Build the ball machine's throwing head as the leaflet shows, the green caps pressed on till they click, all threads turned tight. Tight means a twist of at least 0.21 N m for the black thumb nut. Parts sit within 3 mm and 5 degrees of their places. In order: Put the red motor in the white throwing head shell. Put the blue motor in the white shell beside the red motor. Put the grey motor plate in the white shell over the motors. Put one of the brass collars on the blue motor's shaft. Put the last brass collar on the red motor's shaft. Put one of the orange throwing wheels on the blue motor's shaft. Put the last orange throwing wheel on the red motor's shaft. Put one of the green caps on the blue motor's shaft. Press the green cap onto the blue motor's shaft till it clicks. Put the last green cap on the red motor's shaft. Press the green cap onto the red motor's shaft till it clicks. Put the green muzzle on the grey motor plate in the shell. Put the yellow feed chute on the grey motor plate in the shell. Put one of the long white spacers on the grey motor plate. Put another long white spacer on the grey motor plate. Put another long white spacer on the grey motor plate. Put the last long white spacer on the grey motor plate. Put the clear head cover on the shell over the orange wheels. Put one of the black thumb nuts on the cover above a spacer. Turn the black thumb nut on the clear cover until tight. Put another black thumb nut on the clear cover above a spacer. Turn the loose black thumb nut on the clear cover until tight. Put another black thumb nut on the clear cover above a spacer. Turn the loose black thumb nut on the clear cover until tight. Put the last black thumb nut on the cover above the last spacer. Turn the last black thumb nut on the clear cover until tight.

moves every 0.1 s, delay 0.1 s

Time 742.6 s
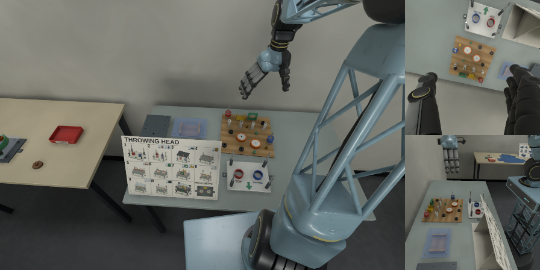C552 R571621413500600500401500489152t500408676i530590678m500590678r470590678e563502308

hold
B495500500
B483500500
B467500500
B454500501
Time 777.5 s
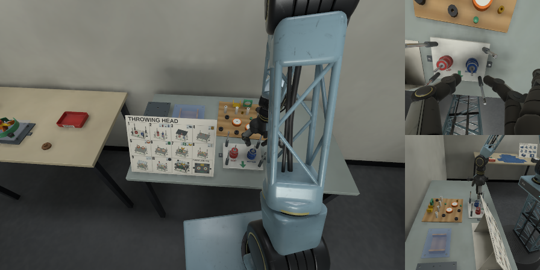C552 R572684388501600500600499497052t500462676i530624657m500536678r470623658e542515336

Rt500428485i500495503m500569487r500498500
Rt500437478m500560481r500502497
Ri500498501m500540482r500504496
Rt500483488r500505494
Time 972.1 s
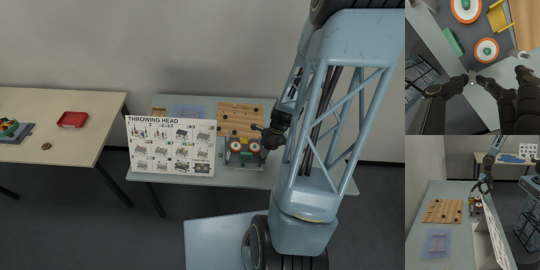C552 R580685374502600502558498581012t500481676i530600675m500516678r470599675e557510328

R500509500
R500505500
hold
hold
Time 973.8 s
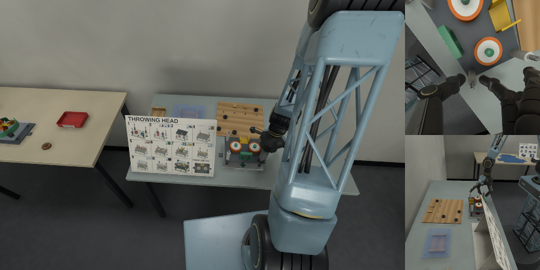C552 R580689374502600502558497581029t500472676i530614665m500525679r470616664e559513332

Ri500506495r500505496
Rr500503498
hold
hold
R500499500
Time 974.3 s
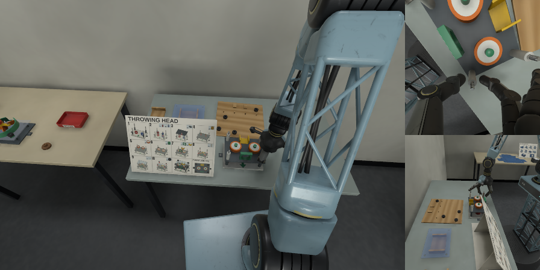C552 R580689374502600502558497581030t500473676i530624657m500525679r470625657e559513332

R500498500
R500494500
R500490500
R500486500
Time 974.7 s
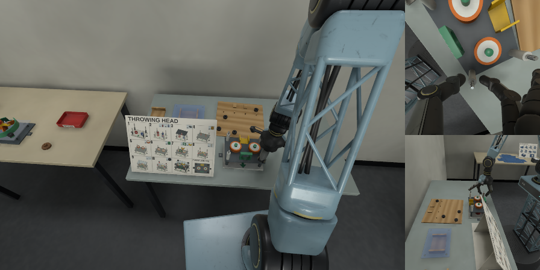C552 R580687374502600502558497581030t500473676i530624657m500525679r470625657e558512330

R500484500
R500489500
hold
hold
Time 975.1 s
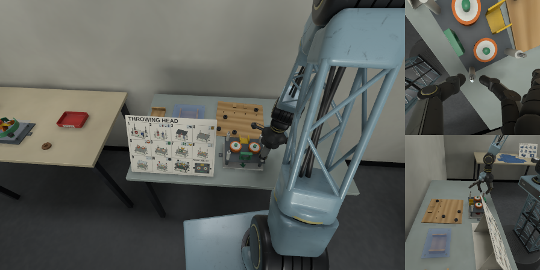C552 R580682374502600502558497581030t500473676i530624657m500525679r470625657e557509326

hold
Rt500499500
Rt500486503m500514502r500499500
Rt500455503i500498501m500543502r500498501
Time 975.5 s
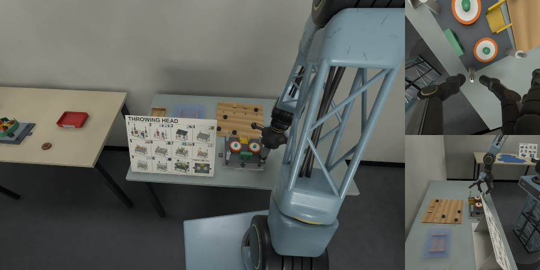C552 R580682374502600502558497581030t500472676i530624657m500526679r470625657e557509326

Rt500426492i500496503m500573493
Rt500424481i500495502m500579480r500496502
Rt500443478
Rt500467481i500498500m500529483
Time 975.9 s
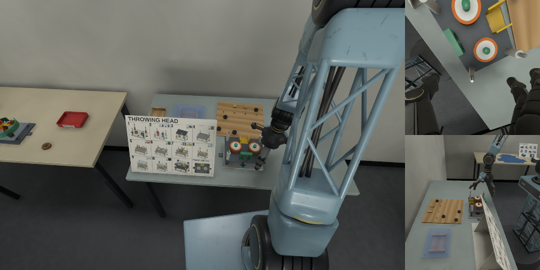C552 R580682374502600502558497581152t500396667i530619660m500608667r470620660e557509326

Rt500485489m500510493r500499500
Rt500494495m500504497
Rt500495496
Rt500497497
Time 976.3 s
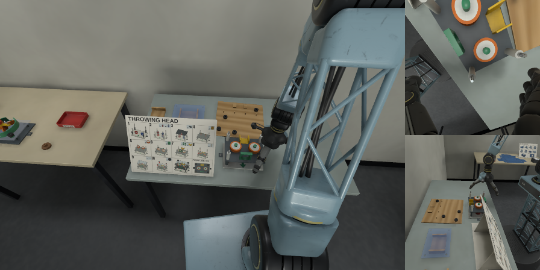C552 R580682374502600502558497581152t500383658i530618661m500618660r470618660e557509326

R500498500t500503502i500497501m500498501r500498501
R500491500t500508506i500493503m500493503r500493503
R500482500t500511509i500491506m500490506r500490506
R500471500t500510509i500490507m500489508r500489508
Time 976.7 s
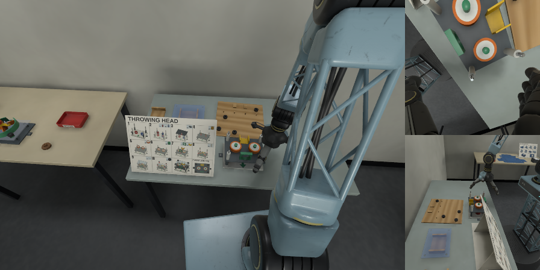C552 R580680374502600502558497581152t500385659i530612663m500614662r470614662e557509324

R500461500t500510508i500489508m500489508r500489508
R500449500t500510508i500488509m500488509r500488509
R498442501t500511507i500490507m500492505r500492505
R493441507499499499500t500509505i500497502m500495503r500495503
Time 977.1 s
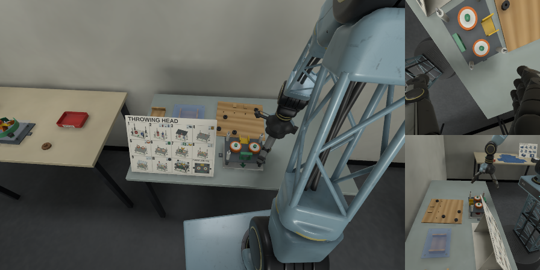C552 R580662374501600503558497581152t500395669i530601672m500601672r470602672e554502309

R485448515499497499500t500502501i500499501m500499501
R471467529499495500500t500502501i500498501m500497502r500496502
R460485539499494501500t500507503i500493503m500495502r500495502
R454498545499493501500t500524509i500484506m500486505r500487505
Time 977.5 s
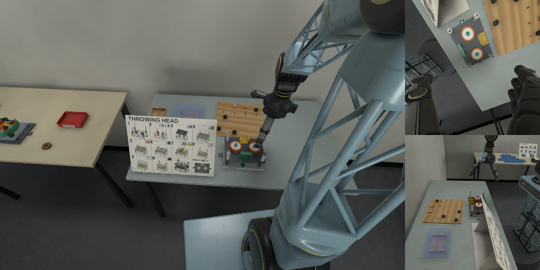C551 R572643382502600502554497584152t500401672i530597674m500598674r470597674e552498295

R454500545500492500500t500499500i500499500m500499501r500500501
R454500543500492500500t500503502i500500501m500498502r500498502
R454500543500493501500t500489496i500508497m500506498r500505498
R453501544500493501500r500502499
